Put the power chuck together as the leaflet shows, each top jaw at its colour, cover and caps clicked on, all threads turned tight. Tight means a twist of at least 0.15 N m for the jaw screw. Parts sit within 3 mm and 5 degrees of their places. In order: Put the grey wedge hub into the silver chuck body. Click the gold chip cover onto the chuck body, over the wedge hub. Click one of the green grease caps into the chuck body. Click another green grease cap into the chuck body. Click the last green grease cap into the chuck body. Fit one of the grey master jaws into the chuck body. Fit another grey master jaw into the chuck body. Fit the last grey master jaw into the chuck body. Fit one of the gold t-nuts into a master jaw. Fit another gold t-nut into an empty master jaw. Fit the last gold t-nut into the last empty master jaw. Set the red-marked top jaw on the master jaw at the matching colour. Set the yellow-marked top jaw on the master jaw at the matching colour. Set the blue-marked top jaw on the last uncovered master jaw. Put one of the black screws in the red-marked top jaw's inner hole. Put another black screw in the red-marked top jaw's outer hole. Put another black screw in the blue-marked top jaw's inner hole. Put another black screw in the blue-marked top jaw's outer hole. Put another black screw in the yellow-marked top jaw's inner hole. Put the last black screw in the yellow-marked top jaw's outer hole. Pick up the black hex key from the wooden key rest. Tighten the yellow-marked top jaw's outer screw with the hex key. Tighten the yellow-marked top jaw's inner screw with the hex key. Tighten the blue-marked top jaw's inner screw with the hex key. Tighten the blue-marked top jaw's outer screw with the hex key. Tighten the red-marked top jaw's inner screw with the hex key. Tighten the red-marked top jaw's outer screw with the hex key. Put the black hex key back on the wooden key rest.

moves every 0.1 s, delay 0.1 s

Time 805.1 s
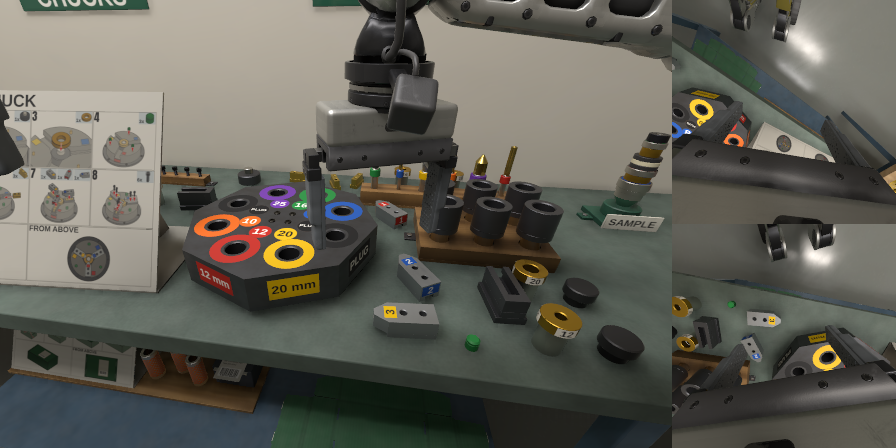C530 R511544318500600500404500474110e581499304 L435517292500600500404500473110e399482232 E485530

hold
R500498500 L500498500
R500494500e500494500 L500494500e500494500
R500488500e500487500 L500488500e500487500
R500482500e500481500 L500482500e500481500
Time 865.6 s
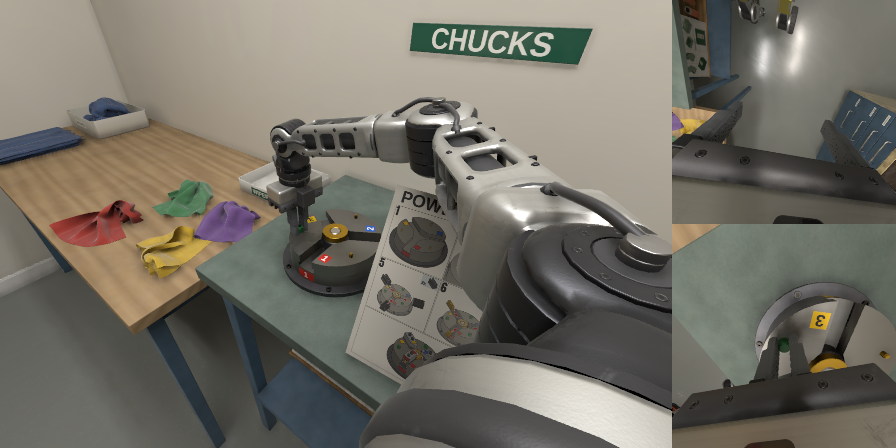C535 R479607392500600501572499569015e535536349 L410515238500600500440500420110e417480169 E447536

hold
R500501501
hold
hold
hold
R500500500
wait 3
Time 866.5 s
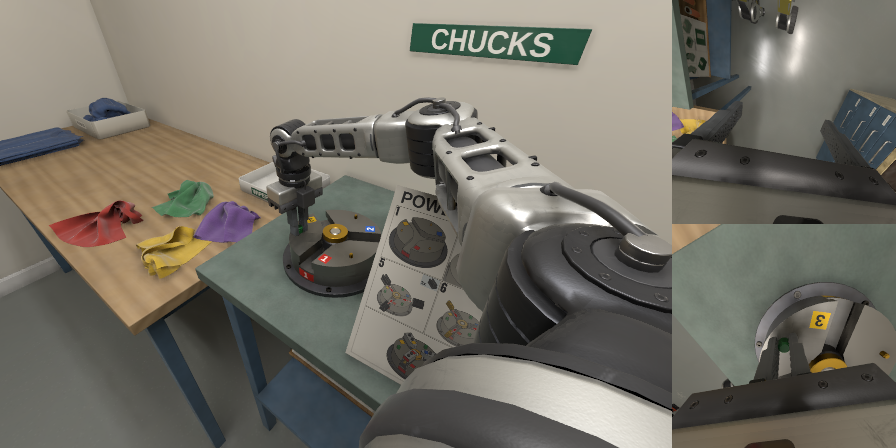C535 R479607392500600501572499569015e535536349 L410515238500600500440500420110e417480169 E447536

R500500500500500500510
R500500500500500500508
hold
hold
hold
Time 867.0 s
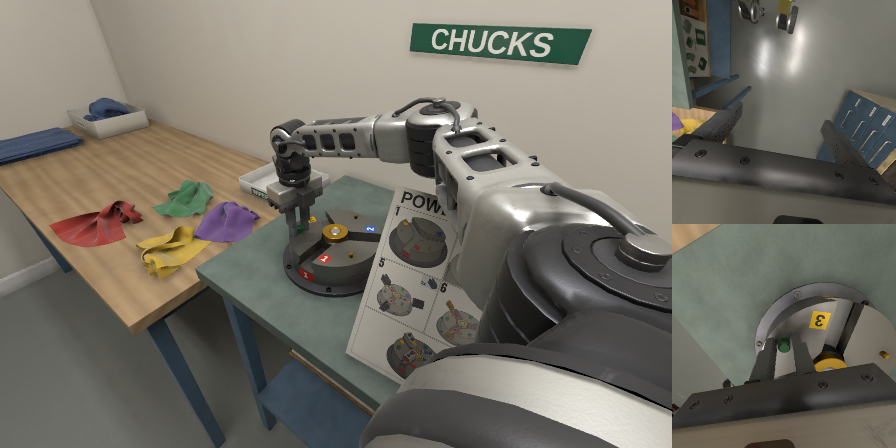C535 R479607392500600501572499569023e535536349 L410515238500600500440500420110e417480169 E447536

hold
R501495500
R501490500
R501488500499500500500
R501490499
hold
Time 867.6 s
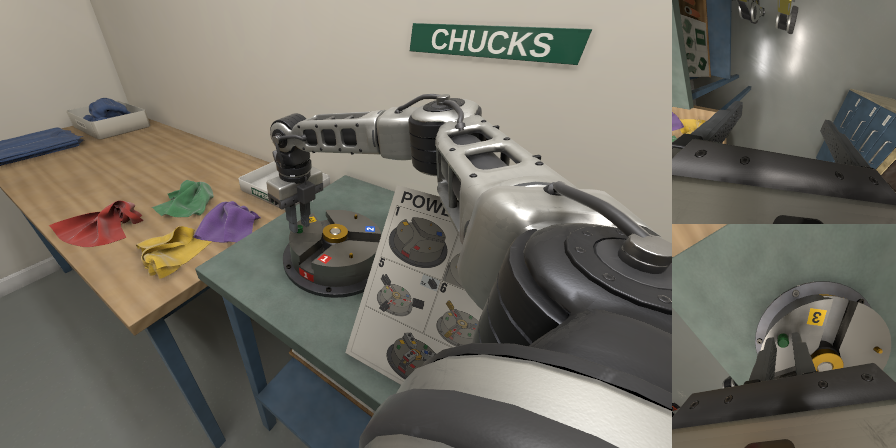C535 R480604392500600501572500569023e536535349 L410515238500600500440500420110e417480169 E447536

hold
R500500500
R500500500499500500477
hold
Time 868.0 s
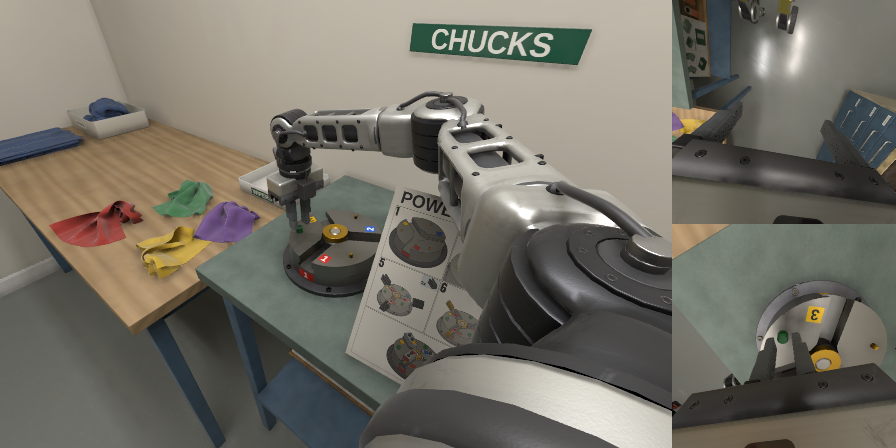C535 R480602392500600500572500569023e536535349 L410515238500600500440500420110e417480169 E447536

hold
hold
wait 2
R500502500
R500505500
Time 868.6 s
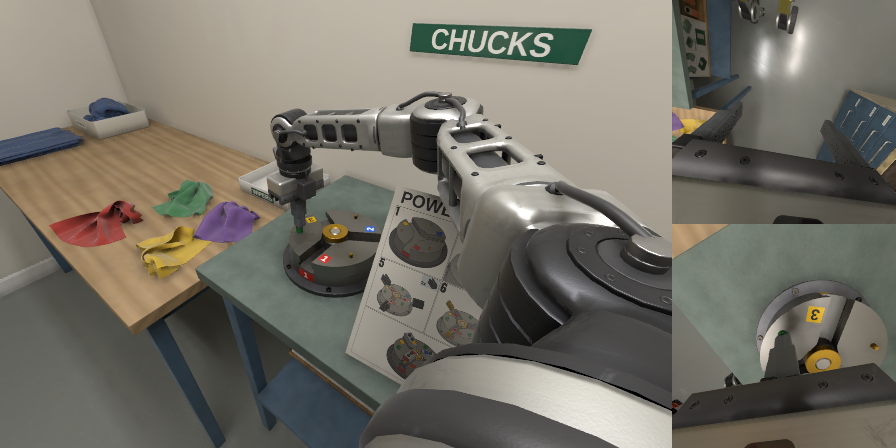C535 R480602392500600499572500569000e536535349 L410515238500600500440500420110e417480169 E447536

R500507500
R500507500
R500510500
R500513500500499499500
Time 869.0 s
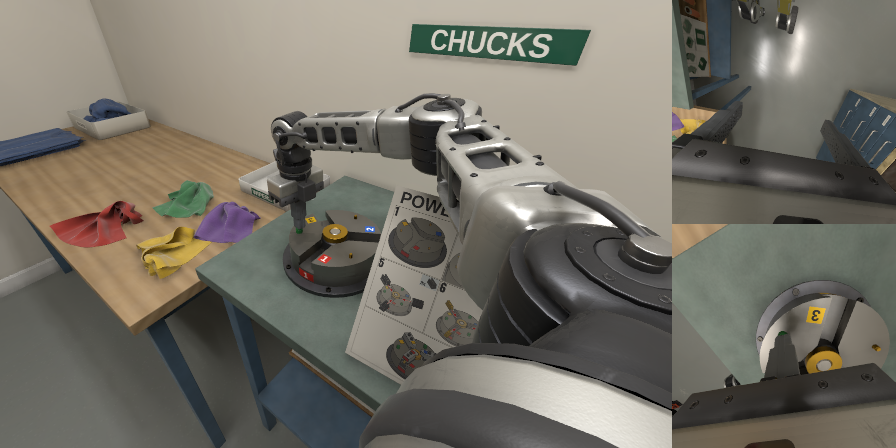C535 R480603392500600500572500569000e536535349 L410515238500600500440500420110e417480170 E447536

R500516500
R500518500
hold
hold
hold
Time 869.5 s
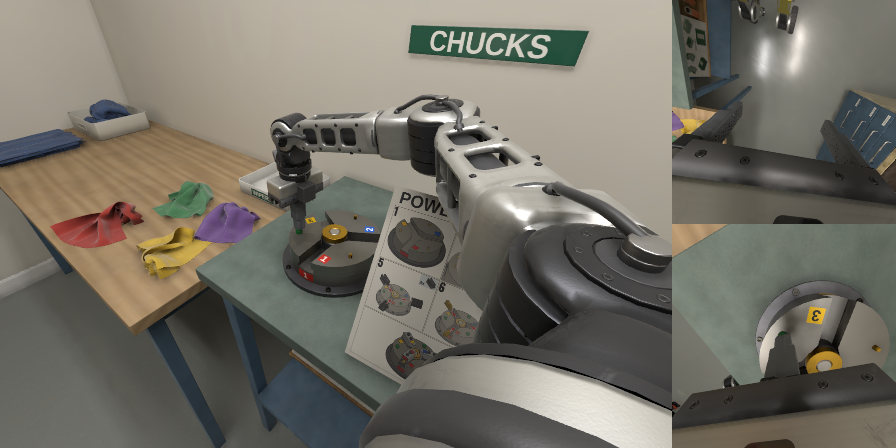C535 R480603393500600500572500570000e535536350 L410516238500600500440500420110e417480170 E447536

R500513500
R500508500
R500504500
R500501500
R500500500
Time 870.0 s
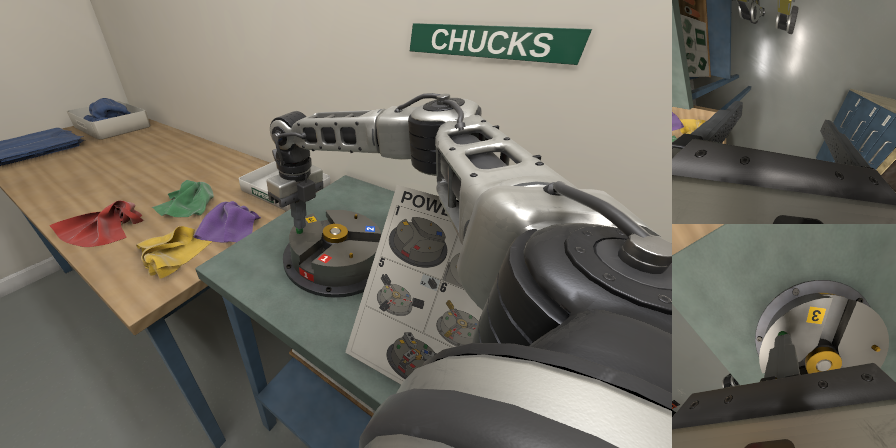C535 R480603392501600500571500570000e536535349 L410515238500600500440500420110e417480169 E447536

hold
hold
R500500500500500500526
L500501500
hold
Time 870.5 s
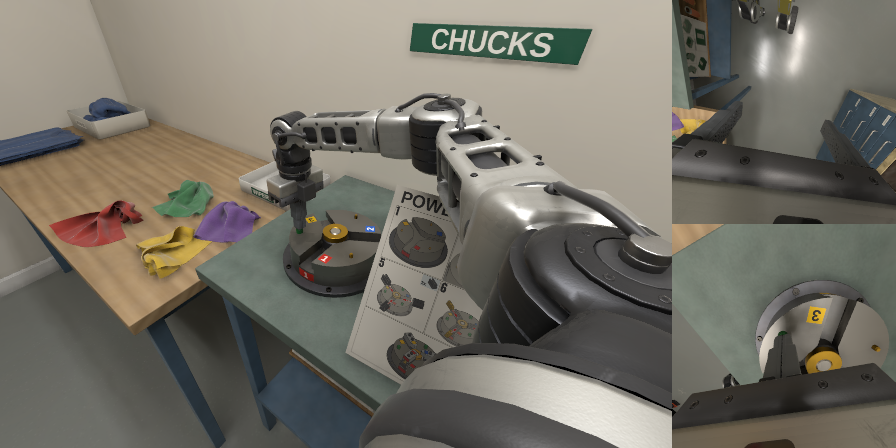C535 R480603392501600500571500570016e536535349 L410515238500600500440500420110e417480169 E447536

hold
R499502501
R499505501
R500508500
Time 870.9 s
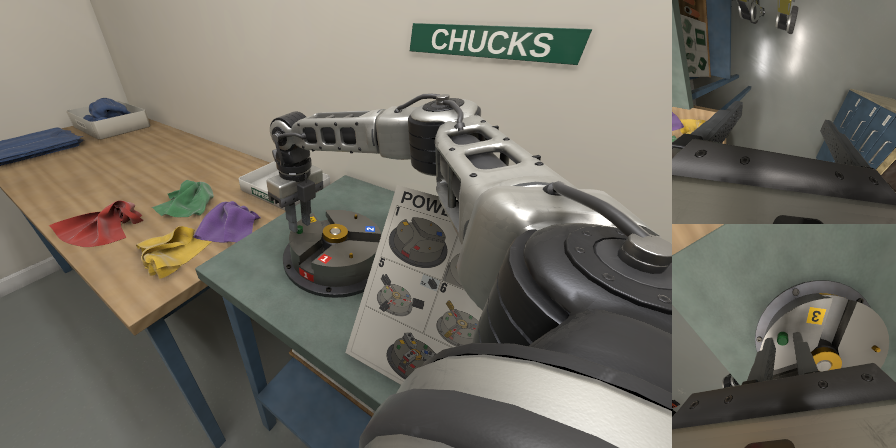C535 R480604392501600500571500570026e536535349 L410515238500600500440500420110e417480169 E447536

R500509500
R500507500
hold
hold
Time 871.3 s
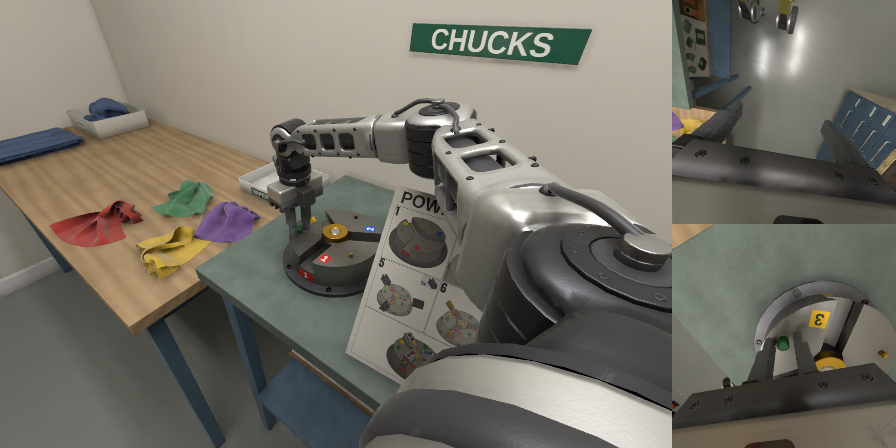C535 R480607392501600500571500570026e535537349 L410515238500600500440500420110e417480169 E447536

R500500501501500500474
hold
hold
hold
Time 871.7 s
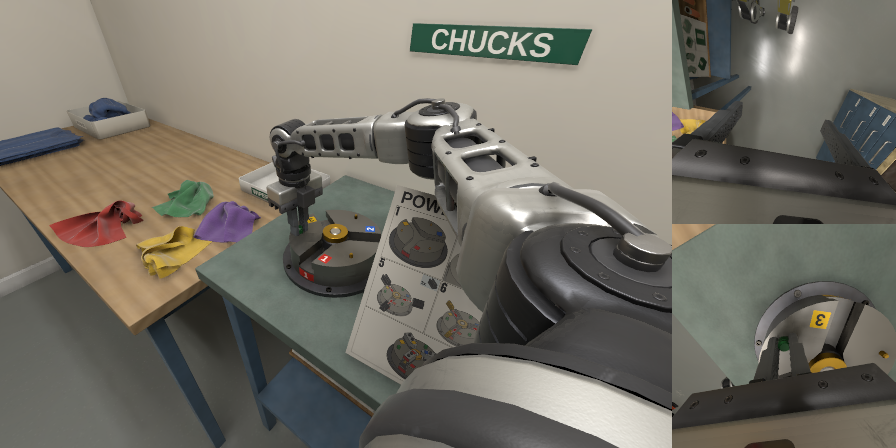C535 R480607392501600500571499570015e535537349 L410516238500600500440500420110e417480169 E447536

hold
hold
R501499501
R501498501
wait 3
R501499501500501500511
R501500501
hold
hold
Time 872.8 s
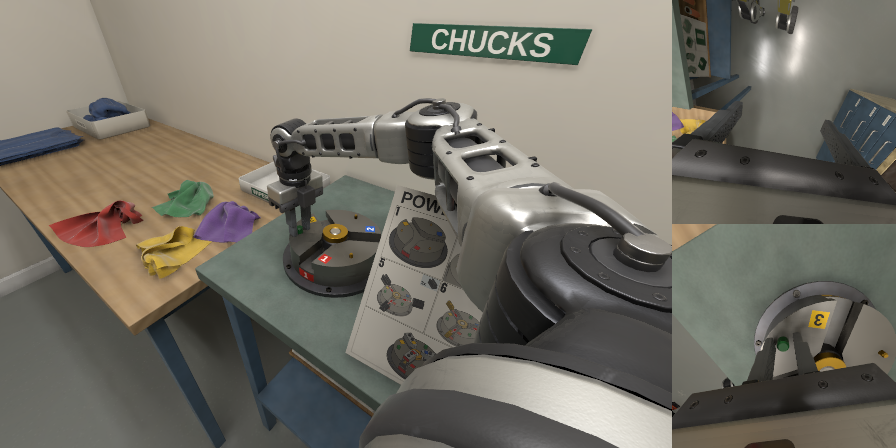C535 R480607392501600500572500569026e535537349 L410515238500600500440500420110e417480169 E447536

hold
hold
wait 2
Re502505499
Re503512499
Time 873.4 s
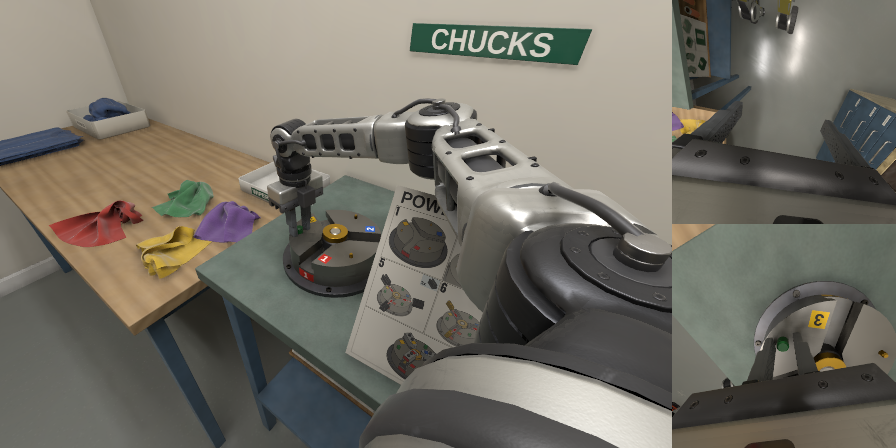C535 R480607392501600500572499570026e535537349 L410516238500600500440500420110e417480169 E447536

Re502515499
Re501513499
Re500512499
Re501513498
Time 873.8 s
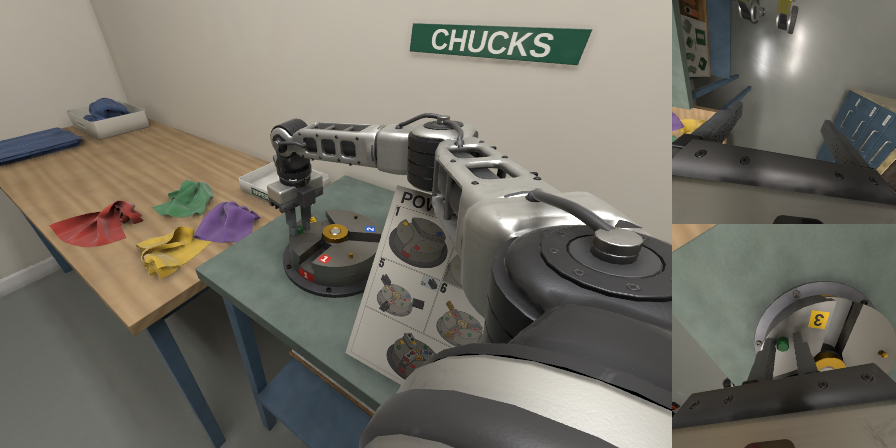C535 R480607392501600500572499570026e536542348 L410515238500600500440500420110e417480169 E447536

Re500514498
Re501513497
hold
R500502499
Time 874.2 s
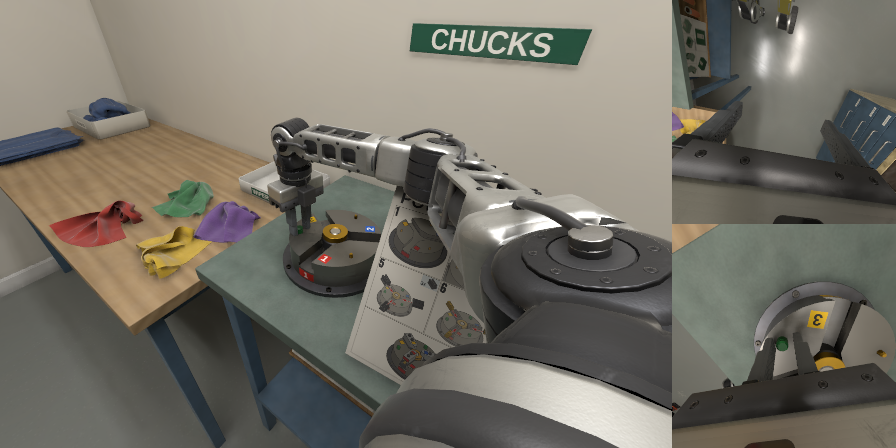C535 R480606392500600501572499569026e536547348 L410516238500600500440500420110e417480169 E447536

hold
hold
R500492499
R500480499
R499463500
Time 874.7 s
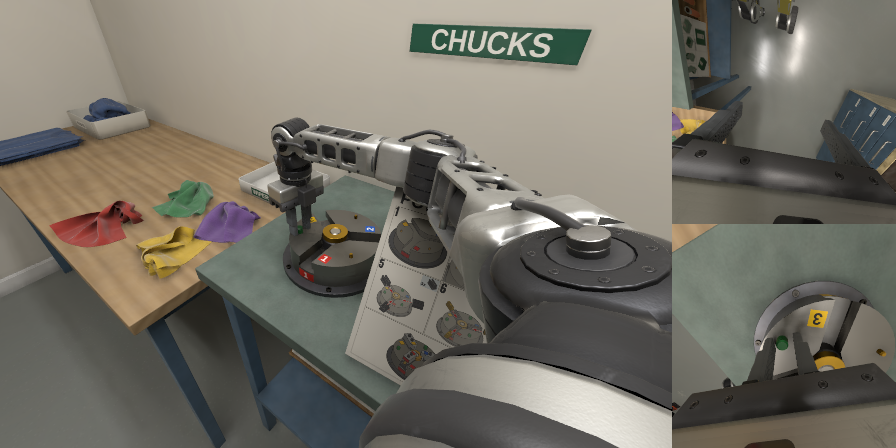C535 R480605392501600500572499569026e536547348 L410516238500600500440500420110e417480169 E447536

R502452501500501500503
R515455504500506500500
R531469507500511499505
R546491510500517499500
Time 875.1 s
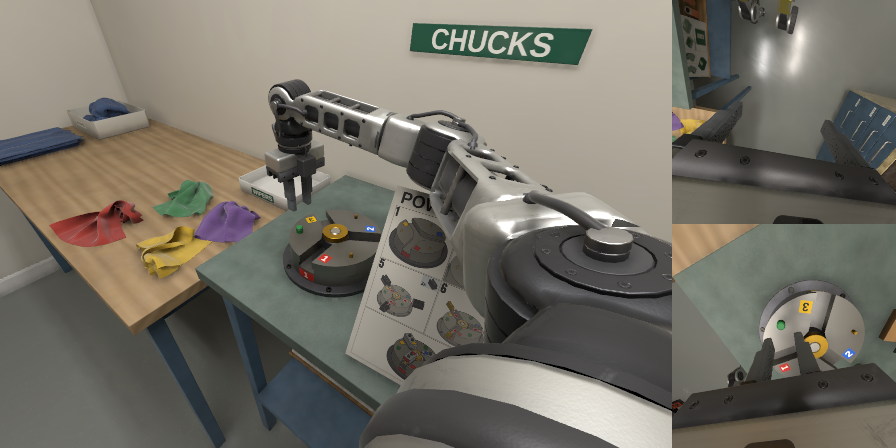C535 R482588393501600501574499567029e538541348 L410515238500600500440500420110e417480169 E447536

R555508512500521499504
R558518512500522499500
R558521511500521499504
R558522510501521499500
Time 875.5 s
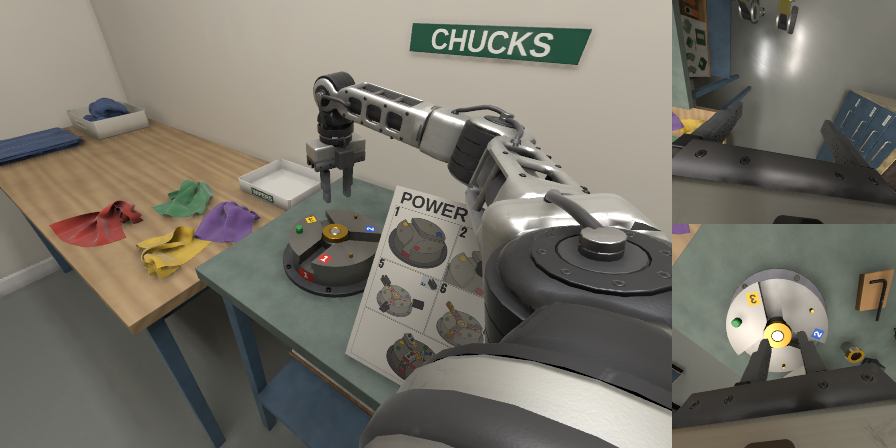C535 R504588398502600500590498543038e553540346 L410515238500600500440500420110e417480169 E447536

R558522510501522499503
R558522509501522499500
R558523508501521498500
R558523506501521498500
